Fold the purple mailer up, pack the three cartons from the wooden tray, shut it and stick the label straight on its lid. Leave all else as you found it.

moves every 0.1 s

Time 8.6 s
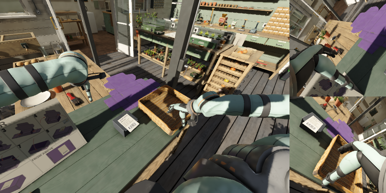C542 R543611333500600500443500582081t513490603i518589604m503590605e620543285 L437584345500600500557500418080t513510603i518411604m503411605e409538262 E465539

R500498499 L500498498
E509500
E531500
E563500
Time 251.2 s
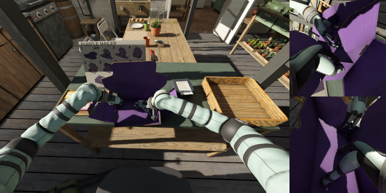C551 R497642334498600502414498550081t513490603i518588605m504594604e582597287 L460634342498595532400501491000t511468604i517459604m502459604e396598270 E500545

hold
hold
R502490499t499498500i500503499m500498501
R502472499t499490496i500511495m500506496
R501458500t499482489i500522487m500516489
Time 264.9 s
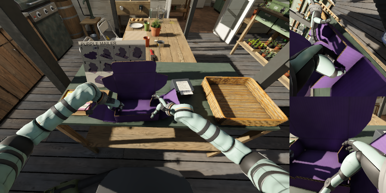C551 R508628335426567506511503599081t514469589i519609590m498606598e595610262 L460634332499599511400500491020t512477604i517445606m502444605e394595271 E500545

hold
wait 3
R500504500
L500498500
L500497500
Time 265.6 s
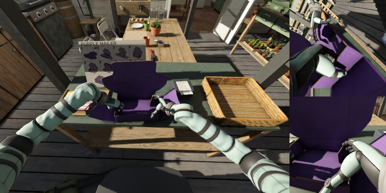C551 R508628335426567506511503599081t514469589i519609590m498606598e595610262 L460634332499599511400500491025t513479605i518442606m503442606e394595271 E500545

L500497500
L500495500
L501484500
L501473500
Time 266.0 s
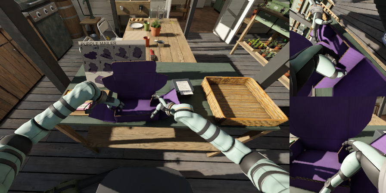C551 R508628335426567506511503599081t514469589i519609590m498606598e595610262 L460632332499599511400500491025t513479605i518442606m503442606e393593271 E500545

L500468500
L497469500500499500500
L481478502504497498500e486493490
L463488503508495496500e479500473
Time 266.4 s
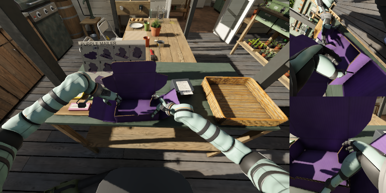C551 R508628335426566506511503599081t514469589i519609590m498606598e595610262 L459619332499599512401500490025t513479605i518442606m503442606e388588272 E500545

L454493504510494495500e477501465
L453494504511494495500e480501465
L453494504511493496500e484501466
L454494504510493496500e487502468
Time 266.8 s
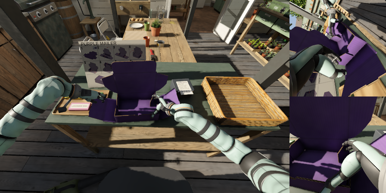C551 R509628335426567506511503599081t513469589i518609590m497606598e595610262 L437616335505595529403511480025t513479605i518442606m503442606e380588256 E500545

L455494504510493496500e491503470
L457497504510494497500e495507473
L467511503508496498500e502512480
L480526502504497499500
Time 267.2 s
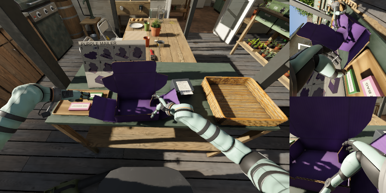C551 R509628335426567506511503599081t513469589i518609590m497606598e595610262 L419616337508590543405520474025t513479605i518442606m503442606e378591245 E500545

L490534501
L496534500
L499521500
L500506499500500500500
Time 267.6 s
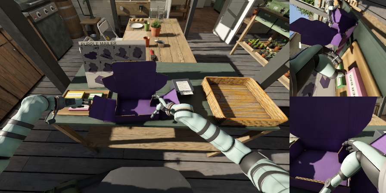C551 R509628335426567506511503599081t513469589i518609590m497606598e595610262 L415629337507589544406521473025t513479605i518442606m503442606e382597243 E500545

hold
hold
L508497500t500501500i500499500m500498500
L515494500t500507500i500493500m500493500
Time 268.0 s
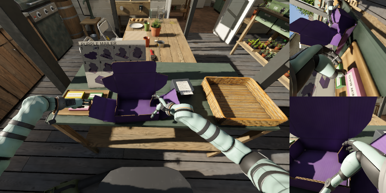C551 R509628335426567506511503599081t513469589i518609590m497606598e595610262 L416629337507589544406521473025t513479605i518442606m503442606e382598243 E500545

L516487501501502498500t500512500i500488500m500487500
L516481501501504496500t500517500i500481499m501484500
L518479502501505495500t500515500i500479499m501479499
L519481502501506494500i500488499m501482498
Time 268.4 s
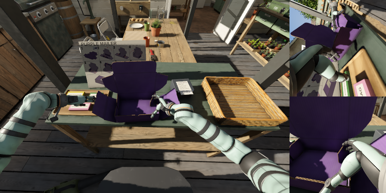C551 R509628335426567506511503599081t513469589i518609590m497606598e595610262 L423622338514588545406526478057t512495605i517424605m503426606e382597245 E500545

L520483502502507493500i500497500m500490499
L523485503502507493500m500499500
L529486504501506492500m500504501
L536487504501505492500m500504501
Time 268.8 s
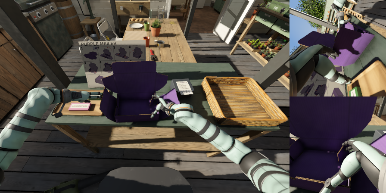C551 R509628335426567506511503599081t513469589i518609590m497606598e595610262 L434616339528585545408537488067t512500605i517421605m504419605e384598250 E500545

L541491503501504492500m500503501
L542496502501502493500
L538502502501500494500
L534507502500500495500
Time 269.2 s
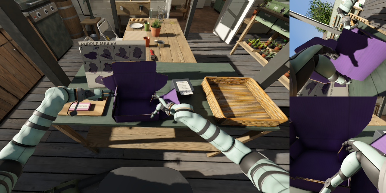C551 R509628335426567506511503599081t513469589i518609590m497606598e595610262 L451615340538581545412546491065t512500605i517423606m504422606e391603254 E500545

L528511501500500497500i501498500m500499500
L523514501500500500500
L517516501500500505500e512508504
L514517501499500509500
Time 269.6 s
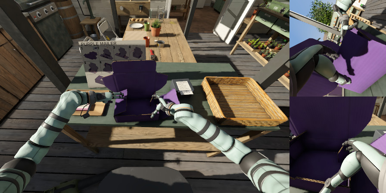C551 R509628335426567506511503599081t513469589i518609590m497606598e595610262 L461621341538581545412546491065t512500605i517422606m504421606e397608256 E500545

L510519501499500510500i501498500
L506520500499500509500
L504521500
L502520501500500501500i501500499
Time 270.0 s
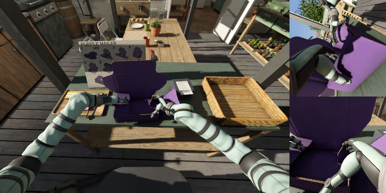C551 R508628335426567506511503599081t513469589i518609590m497606598e595610262 L464628341529585544407536491066t512500605i518420606m504421606e400609257 E500545

L501512501
L500504500500500500500
L500500500i500502500
hold
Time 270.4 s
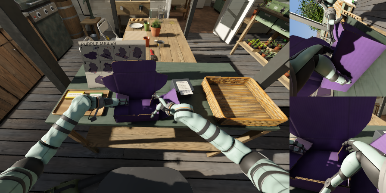C551 R508628335426567506511503599081t513469589i518609590m497606598e595610262 L464633341529585544407536491067t512500605i518419604m504421606e401610257 E500545

Lt500499500i500504501m500502500
L500500500500500500500t500497500m500504500
hold
L500500500500500503500t500497500m500504500
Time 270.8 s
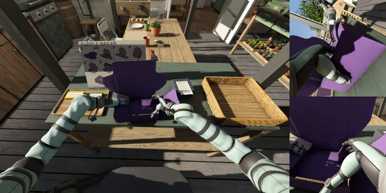C551 R508628335426567506511503599081t513469589i518609590m497606598e595610262 L464633341529585544407537491064t512498605i518420605m504423606e401610257 E500545

L499501500499500506500t500501500m500500499
L499502500499500508500t500494500i500507501m500502499
L499502500499500508500
R500505499 L499502500499500508500m500502500
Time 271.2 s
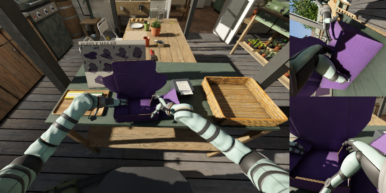C551 R508628335426567506511503599081t513469589i518609590m497606598e595610262 L464634341520588543404527490057t513494605i518424605m504425605e400608259 E500545

L498501500500500507500t500495500i500506500m500503500
L498501500500500507500i500506500m500503500
L498501501499499507500t500496500i500507500m500503500
L498500500499499507500t500496500i500507500m500503500
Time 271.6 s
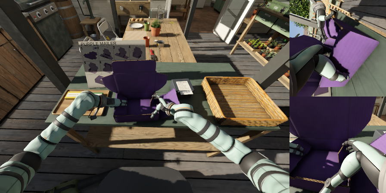C551 R508628335426567506511503599081t513469589i518609590m497606598e595610262 L462635341511590542402516490049t513490605i518426605m504428605e399606261 E500545

L498500500500500505500i500507500m500503500
Lt500496500i500507500m500504500
L499499500i500507500m500504500
R500499500500500500500 L500499500t500496499i500508499m500504500
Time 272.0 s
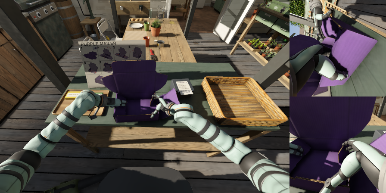C551 R508628335426567506511503599081t513469589i518609590m497606598e595610262 L462635341507590542401512490042t513486605i518430606m504432605e398606261 E500545

Lt500496499i500508499m500504500
Lt500494499m500504500
Rm502498502 Lt500492499i499506500m500503500
Rm500497503 Lt500491499i499507500m500503500
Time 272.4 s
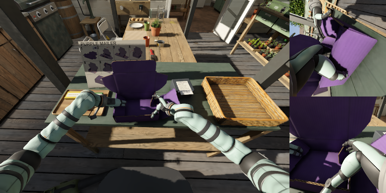C551 R509628334426567507511502599081t512469589i516608591m495605599e595610261 L462635341507591542401512490037t513485604i518435605m504436605e398606261 E500545

Ri492496501m500497503 Lt501490498i500507499m500504499
Rt498500500m499496503 Lt501488498i500508499m500504499
Rm500497503 Lt501486497i500508499m500504499
L501499499500500501500t501486497i500507499
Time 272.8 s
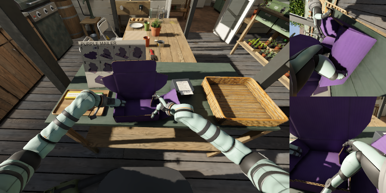C551 R509627335426567507511502599081t511469589i515608591m493604600e595610261 L462635341507590542401512490031t513483604i518438605m504440604e398606261 E500545

R500506499497500501500 L499499498499500504500t501484497i500507499m500504500
R500509499496501502500 L497499498499500507500t501483496i500508498m500504499
R501509499496501502500 L497499498499500506500t501484496i500509498m500504499
Rm500497502 L498499499t502485496i499509498m500505499
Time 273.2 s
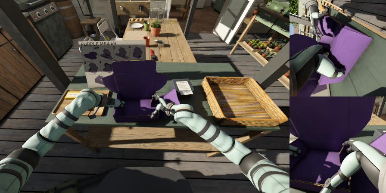C551 R509628335425566506511504599081t513468589i518609590m492603602e595610261 L460636341500591541401504490018t512475603i518444604m504444604e397604263 E500545

Rm499496503 L499499500t502486496i499509498m500505499
Rm498495503 L499499500t502486496i499509498m500505500
L499498499500500499500t502485495i500509498m500505499
Rm499496502 L499498499500500498500t502484494i500509497m500505499
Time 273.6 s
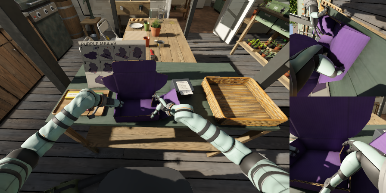C551 R509629335425566506511504599081t514468589i518609590m489600604e595610261 L459636341500591541401505490009t512470603i517449604m504448604e397604262 E500545

L499499500500500497500i500510497m500506498
L499499500500500497500t503484494i500510497m500506498
L500498499500500498500t503483493i500510497m500506498
Lt502484494m500506498
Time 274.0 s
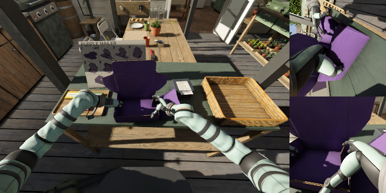C551 R509629335425566506511504599081t514468589i518609590m488600604e595610261 L458636341503591541401508490005t512468602i518451604m504450604e397604261 E500545

Lm500507498
Lt503481492i499511496m500508497
L501499500t504479490i498513495m500509496
L501502500501500499500t503483493i499510496m501507497
L502504500501500497500t502487495i499507497m501506497
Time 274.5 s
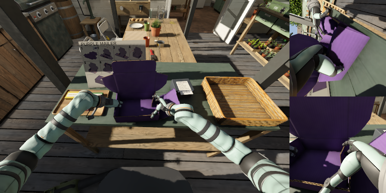C551 R509629335425566506511504599081t514468589i518609590m488600604e595610262 L458636341505591542401510490004t512468603i517452604m503451604e397605261 E500545

L501506500500500496500t503488495
L501509500500500495500i500506498
L500510500500500495500t504488496i500505498m500505498
L500510500
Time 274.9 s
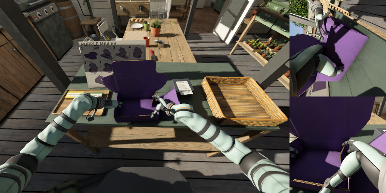C551 R509629335425566506511504599081t514468589i518609590m488600604e595610262 L459638341511590543402517490004t511469603i518452604m504451604e397606259 E500545

L500510501499500499500t505489497i499504499
L500511502
L499512502i500503499m500504498
L498513502t503488496i500506498m500502500
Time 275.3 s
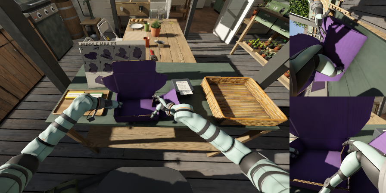C551 R508629335425566506512504599081t514468589i518609590m488600604e595610263 L458639342511590542402517489005t511470603i517453604m504451603e397607259 E500545

L498513502
L498513502
hold
hold
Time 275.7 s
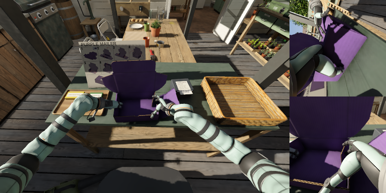C551 R508629335425566506512504599081t514468589i518609590m488600604e594610263 L458639342510590542402516488005t510470603i517454604m504451604e397607260 E500545

R498501501 L497512503t504490496i500503498
R498495500t497500500i494497501m501498501 L497513503t504493498i500501499m500501500
R498487500 Lt504495499i500499500m500499500
R499479500 L497514502t503497500
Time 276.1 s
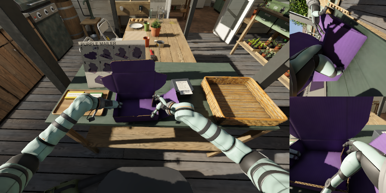C551 R508625334425566505512505599081t511468589i513607591m488599604e595610263 L458640341510591541402516489007t511471603i517452604m504451604e397607259 E500545

R499469500i498500500 Lt503497500i500498501
R499465501i499500500 Lt502498500
R499477502 Lt502499500
R499492501 L498513502502501500500i500499500m500500501
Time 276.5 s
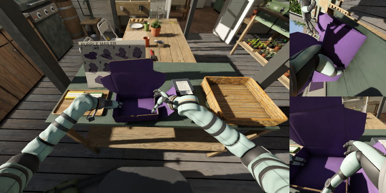C551 R508614334425566505512506599081t511468589i512607591m488599605e596606267 L458640341511591541402517489009t512472604i518451604m504450604e397607260 E500545

hold
L498512501t501499499m500499500
L499510501502501503500t501499500
L500508501501501506500t501498500m500501500
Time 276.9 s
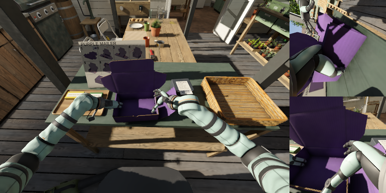C551 R508614334425566505512506599081t511468589i512607591m488599605e596606267 L458640341509591540402514490010t512472604i518450604m504449605e397606260 E500545

L499505500501500507500m500501500
L498503499502500506500
L498503499502500504500
L499503499
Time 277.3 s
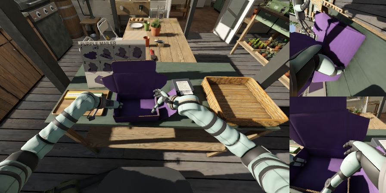C551 R508614333425566505512506599081t511468589i512607591m488599605e596606266 L458639340503591540401507490009t512471604i518449604m504449605e397605260 E500545

hold
hold
L499503499501501497500t501496498i500504499m500503499
L499503499501501493500t501490496i500507498m500504498
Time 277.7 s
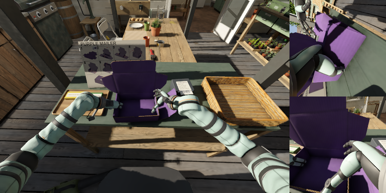C551 R508614333425566505512506599081t511468589i512607591m488599605e596606266 L458639340506591541401511491008t513471604i518451604m503450605e397605260 E500545

L499504499502500493500t502486495i500509497m500505498
L498506499502500495500
L499508500t502486495i499505498
L499510500501500499500
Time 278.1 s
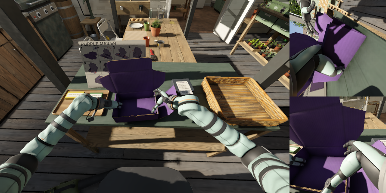C551 R508614334425566505512506599081t511468589i512607591m488599605e596606266 L458640341512590541402517490005t512470604i518453604m503451604e397606259 E500545

L499511500i499506498
L499512501
hold
hold
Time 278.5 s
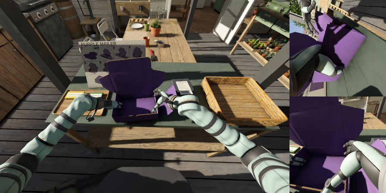C551 R508614334425566505512506599081t511468589i512607591m488599605e596606267 L458640341512591541402518490005t512470603i517453604m503451604e397606259 E500545

L499514501t502491497i500504499m500502499
L499515501t501493498i500502499
L499515501t501496499i500501500m500501500
Lt501497499
